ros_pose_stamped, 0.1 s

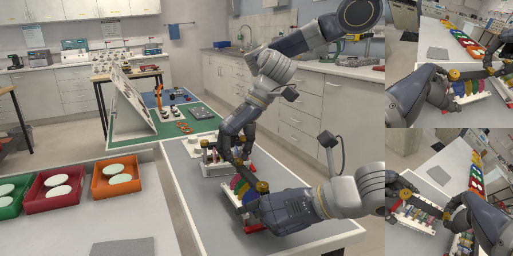R 479 -121 963, -1 2 -100, 100 -3 -1, 17, tips 11 30 124, 24 61 125, 6 62 125, -10 42 56, -22 42 51. L 475 -6 897, 2 -76 -64, -100 -2 -1, 61, tips 16 4 125, 17 -99 126, 6 -45 63, -11 -43 56, -22 -42 51. Base. Camera 712 428 1274, -21 -91 -35, -96 25 -8
right_pose: {position: {x: 0.4793, y: -0.1209, z: 0.9629}, orientation: {x: -0.716, y: -0.698, z: -0.003, w: 0.007}}
right_gripper: {position: 0.0168}
right_thumb: {thumb_x: 0.0110, thumb_y: 0.0297, thumb_z: 0.1243}
right_index: {index_x: 0.0235, index_y: 0.0609, index_z: 0.1250}
right_middle: {middle_x: 0.0061, middle_y: 0.0621, middle_z: 0.1247}
right_ring: {ring_x: -0.0103, ring_y: 0.0425, ring_z: 0.0558}
right_little: {little_x: -0.0220, little_y: 0.0418, little_z: 0.0506}
left_pose: {position: {x: 0.4755, y: -0.0061, z: 0.8972}, orientation: {x: 0.646, y: -0.637, z: 0.303, w: 0.293}}
left_gripper: {position: 0.0609}
left_thumb: {thumb_x: 0.0158, thumb_y: 0.0037, thumb_z: 0.1248}
left_index: {index_x: 0.0167, index_y: -0.0988, index_z: 0.1260}
left_middle: {middle_x: 0.0060, middle_y: -0.0454, middle_z: 0.0626}
left_ring: {ring_x: -0.0105, ring_y: -0.0429, ring_z: 0.0560}
left_little: {little_x: -0.0222, little_y: -0.0416, little_z: 0.0505}
base: {forward: 0.0000, left: 0.0000, turn_left: 0.000}

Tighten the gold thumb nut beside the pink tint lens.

right_pose: {position: {x: 0.4806, y: -0.1222, z: 0.9632}, orientation: {x: -0.829, y: -0.559, z: -0.002, w: 0.003}}
right_gripper: {position: 0.0014}
right_thumb: {thumb_x: 0.0194, thumb_y: 0.0462, thumb_z: 0.1192}
right_index: {index_x: 0.0230, index_y: 0.0550, index_z: 0.1232}
right_middle: {middle_x: 0.0057, middle_y: 0.0576, middle_z: 0.1234}
right_ring: {ring_x: -0.0106, ring_y: 0.0421, ring_z: 0.0561}
right_little: {little_x: -0.0215, little_y: 0.0413, little_z: 0.0508}
left_pose: {position: {x: 0.4742, y: -0.0066, z: 0.8959}, orientation: {x: 0.643, y: -0.639, z: 0.300, w: 0.296}}
left_gripper: {position: 0.0459}
left_thumb: {thumb_x: 0.0145, thumb_y: -0.0301, thumb_z: 0.1248}
left_index: {index_x: 0.0175, index_y: -0.0625, index_z: 0.1269}
left_middle: {middle_x: 0.0061, middle_y: -0.0455, middle_z: 0.0626}
left_ring: {ring_x: -0.0107, ring_y: -0.0431, ring_z: 0.0560}
left_little: {little_x: -0.0219, little_y: -0.0417, little_z: 0.0504}
base: {forward: 0.0000, left: -0.0001, turn_left: 0.000}
